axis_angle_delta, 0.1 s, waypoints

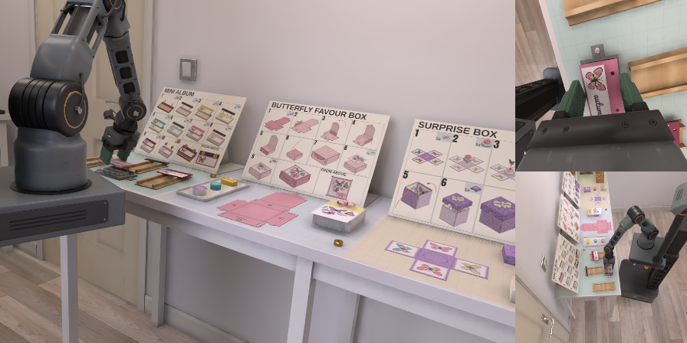R 331 317 57, -12 41 -90, 96 29 1, 57. Camera -195 -920 356, 66 71 -23, 74 -66 9

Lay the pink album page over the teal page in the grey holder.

position: 0.0 0.1 0.0; rotation: -0.70 -0.70 -0.14 0.1; gripper: 4.7
